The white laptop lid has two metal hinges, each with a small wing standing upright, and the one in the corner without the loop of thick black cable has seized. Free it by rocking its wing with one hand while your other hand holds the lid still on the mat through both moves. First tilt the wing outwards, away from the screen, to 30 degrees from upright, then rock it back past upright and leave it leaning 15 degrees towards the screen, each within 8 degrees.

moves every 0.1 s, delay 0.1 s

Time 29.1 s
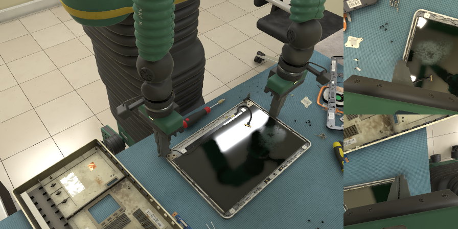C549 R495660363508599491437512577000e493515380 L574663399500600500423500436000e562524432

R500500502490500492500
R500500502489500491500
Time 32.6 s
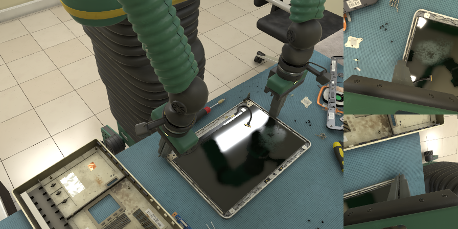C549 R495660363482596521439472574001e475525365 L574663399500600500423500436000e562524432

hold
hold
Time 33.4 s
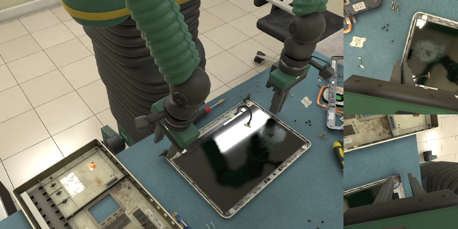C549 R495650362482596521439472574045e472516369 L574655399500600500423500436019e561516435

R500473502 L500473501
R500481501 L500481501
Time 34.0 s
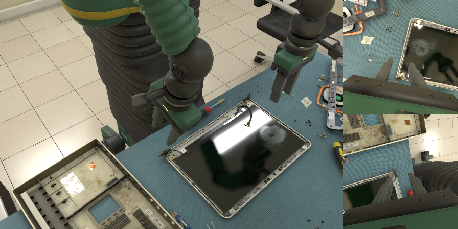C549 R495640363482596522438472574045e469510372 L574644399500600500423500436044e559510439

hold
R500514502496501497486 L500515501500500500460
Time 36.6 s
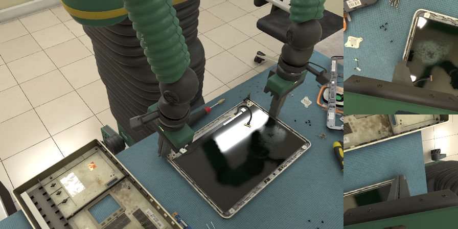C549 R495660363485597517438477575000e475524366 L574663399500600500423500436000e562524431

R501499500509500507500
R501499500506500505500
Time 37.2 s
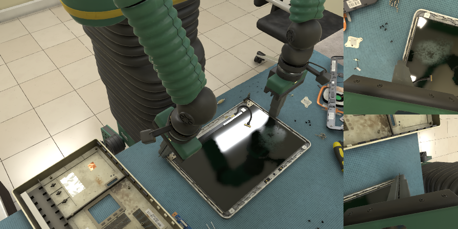C549 R495660363477593528441464572001e476529364 L574663399500600500423500436000e562524431

R501499501500500500514
hold
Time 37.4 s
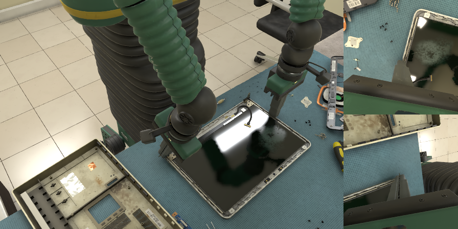C549 R495660363477593528441464572001e476529364 L574663399500600500423500436000e562524431

hold
R500499500
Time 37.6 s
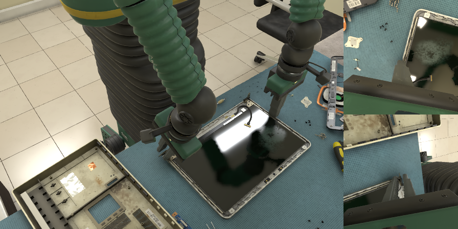C549 R495660363477593528441464572015e476529364 L574663399500600500423500436000e562524431

R500498500501500500507 L500503501
R502493499 L500497501
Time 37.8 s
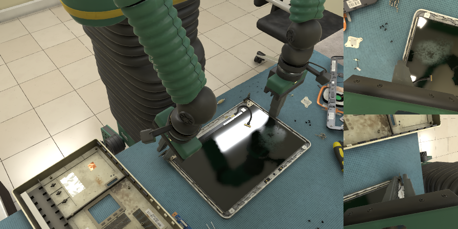C549 R495660363477593528441464572015e476529364 L574663399500600500423500436000e562524431

R504485497500500501519 L500489501500500500522
R503475497 L500476501
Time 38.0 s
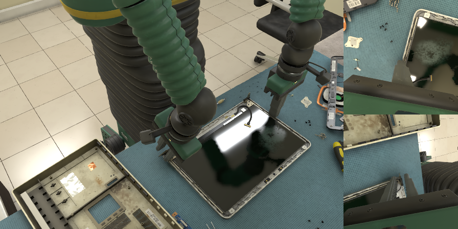C549 R495659362477593529441463572022e475529364 L574663399500600500423500436000e562524432

R501468500499500500509 L500467502499500500540
R499466503 L500465502499500500528
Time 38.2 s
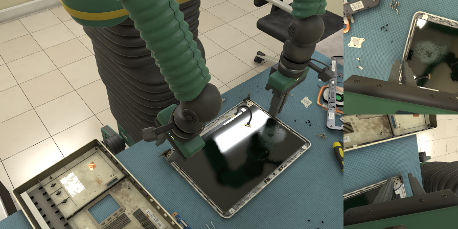C549 R496655361476593528441463572041e475526365 L574659399500600500423500436016e561520433

R498468503 L499469502
R499476503 L500477501
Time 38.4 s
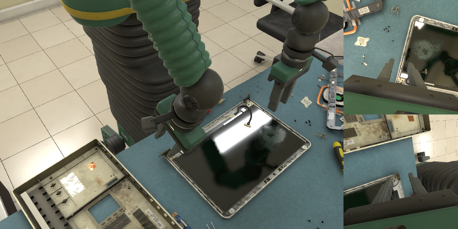C549 R496646362477593527441464572044e472517368 L574649399500600499423500436044e560512437

R499484502 L501485501
L501492501
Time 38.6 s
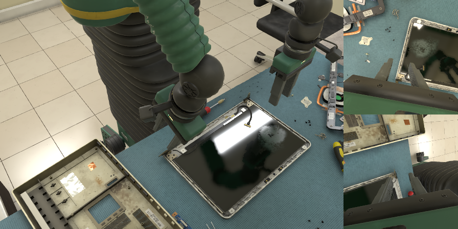C549 R496641362477593527441464572044e471515369 L574645399500600499423500436044e559510439

R500497502 L500497501
hold
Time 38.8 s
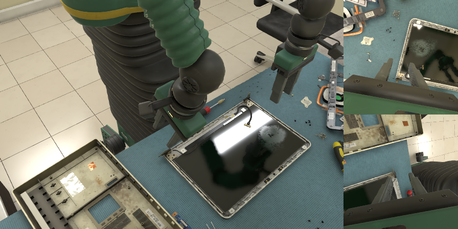C549 R495640362477593528441464572044e471514369 L574644399500600499423500436044e559509439

hold
hold
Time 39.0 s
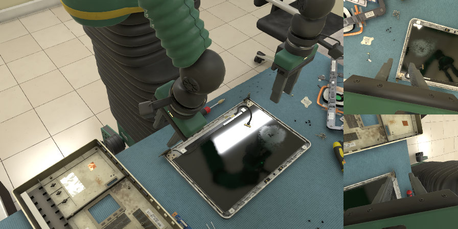C549 R495640362477593528441464572044e471514369 L574644399500600500423500436044e559510439

hold
hold
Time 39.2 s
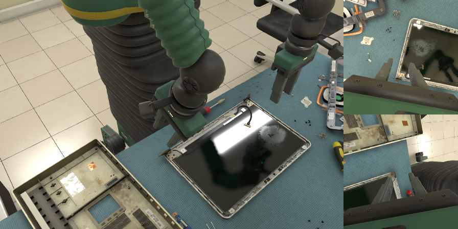C549 R495640362477593528441464572044e471514369 L574644399500600500423500436044e559510439

hold
hold
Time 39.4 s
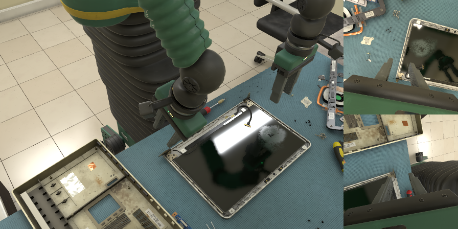C549 R495640362477593528441464572044e471514369 L574644399500600500423500436044e559510439

hold
hold
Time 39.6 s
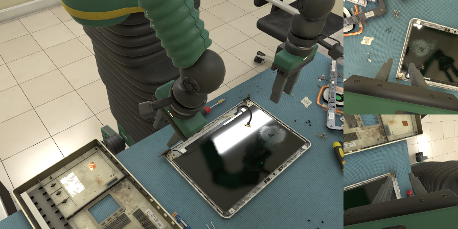C549 R495640362477593528441464572044e471514369 L574644399500600500423500436044e559510439

done
